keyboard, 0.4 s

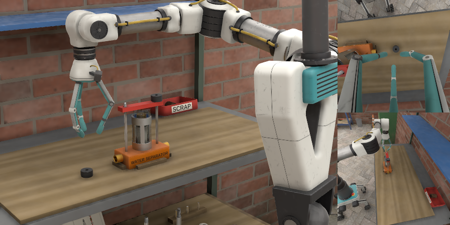R -226 493 1483, 0 100 -1, -100 0 -3, 44, tips 0 -28 199, 24 14 199, -25 14 199. Base. Camera 637, 0 29 96, 100 1 0

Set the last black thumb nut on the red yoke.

> a4 f49 s3 q13
